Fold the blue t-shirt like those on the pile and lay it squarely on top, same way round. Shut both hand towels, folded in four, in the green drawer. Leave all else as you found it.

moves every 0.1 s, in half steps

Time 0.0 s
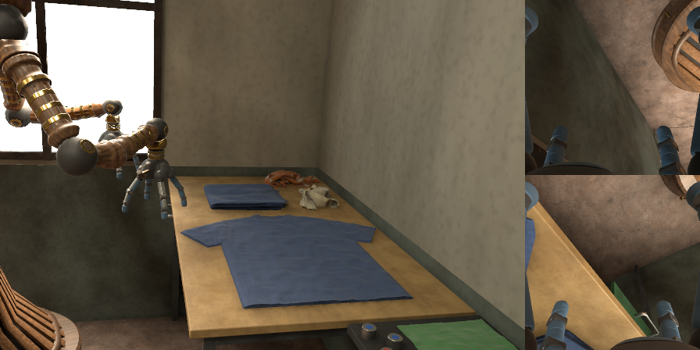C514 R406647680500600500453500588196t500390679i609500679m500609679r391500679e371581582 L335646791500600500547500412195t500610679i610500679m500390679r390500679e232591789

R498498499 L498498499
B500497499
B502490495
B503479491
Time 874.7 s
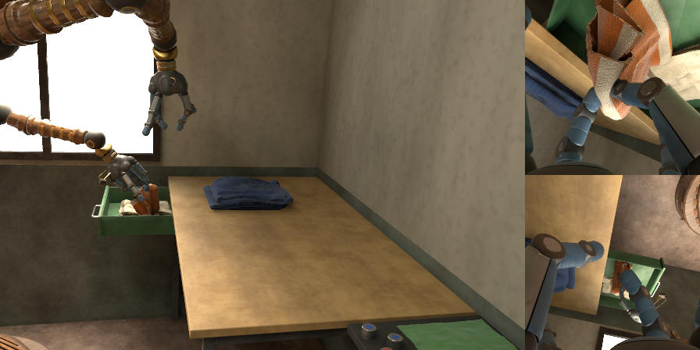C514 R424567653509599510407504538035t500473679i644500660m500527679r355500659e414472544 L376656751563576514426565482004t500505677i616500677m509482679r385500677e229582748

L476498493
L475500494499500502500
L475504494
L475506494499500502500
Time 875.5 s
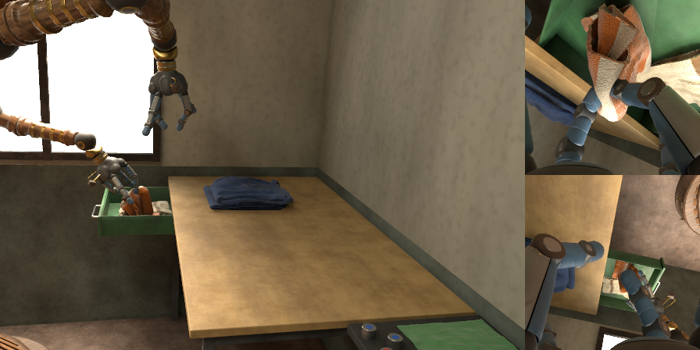C514 R424567653509599510407504538035t500473679i644500660m500527679r355500659e414472544 L365659748561578514424563482004t500505678i616500677m509482679r385500677e220583747

L477510494500500503500
L476510496
L476510496499500502500
L476510496
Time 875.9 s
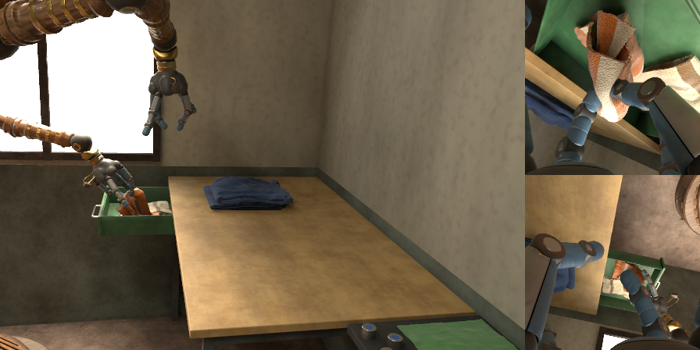C514 R424567653509599510407504538035t500473679i644500660m500527679r355500659e414472544 L361661747560579514423562482004t500505678i616500677m509482679r385500677e217584746

L479510495499500502500
L482510495499500502500
L481510496500500503500e497496505
L481512496500500503500
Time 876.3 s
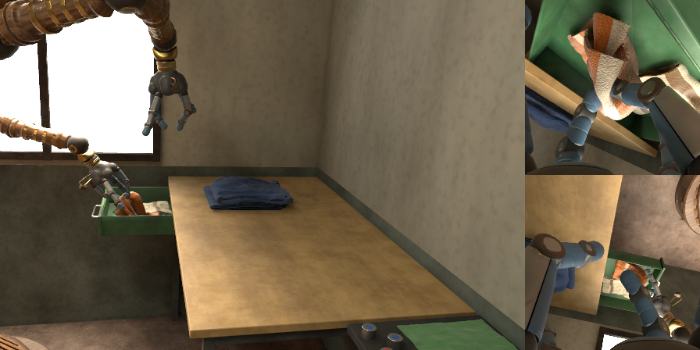C514 R424567653509599510407504538035t500473679i644500660m500527679r355500659e414472544 L357664746559580514422560482004t500505678i616500677m509482679r385500677e214584746

L483512496499500502500
L485510497
L485508497499500502500
L486508495
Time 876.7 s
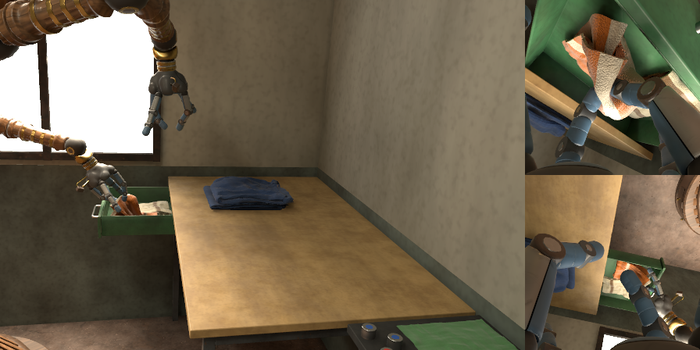C514 R424567653509599510407504538035t500473679i644500660m500527679r355500659e414472544 L354667745558581513421559482004t500505678i616500677m509482679r385500677e213584745

L488508496
hold
L496500499
hold
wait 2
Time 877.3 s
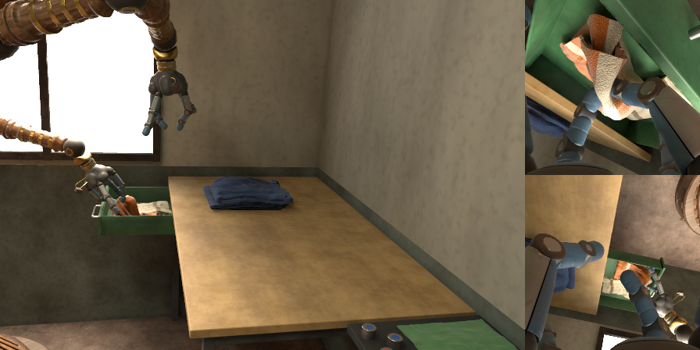C514 R424567653509599510407504538035t500473679i644500660m500527679r355500659e414472544 L353668745557581513421559482004t500506678i616500677m509482679r385500677e212585745

L497498500500494500500
L496498499500486500500
L494496498500482500500
L495496497499480502500
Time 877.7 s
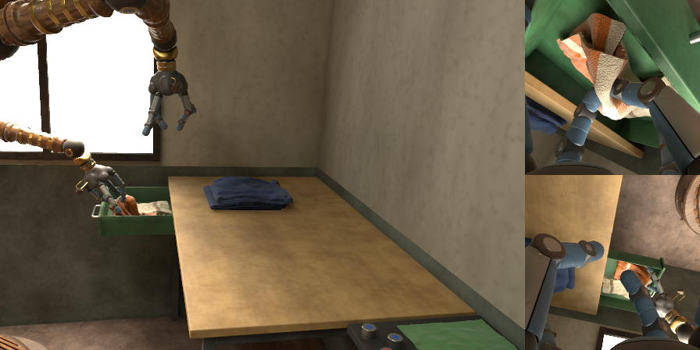C514 R424567653509599510407504538035t500473679i644500660m500527679r355500659e414472544 L352668745556581517423559475003t500505678i616500677m510482679r385500677e211588740

L496496499499478502500
L494496498500478500500
L495496497500476500500
L495496497502474501500
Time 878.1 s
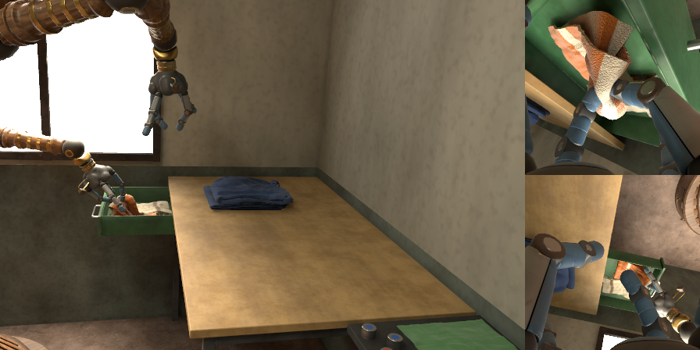C514 R424567653509599510407504538035t500473679i644500660m500527679r355500659e414472544 L352667745552582525427558464003t500505678i616500677m510483679r385500677e212595732

L494496498500474503500
L494496498499474502500
L494498498500474500500
L494496498502474501500
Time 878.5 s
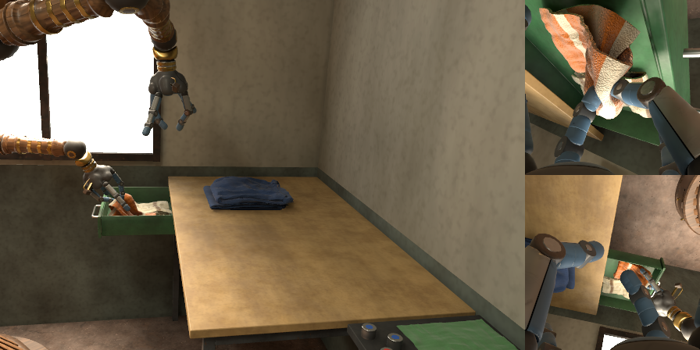C514 R424567653509599510407504538035t500473679i644500660m500527679r355500659e414472544 L351667745546582534435557450003t500505678i616500677m511483678r385500677e215601723

L495496497502474501500e526520467
L495496497500476500500
L496498499499478502500
L496498499499480502500
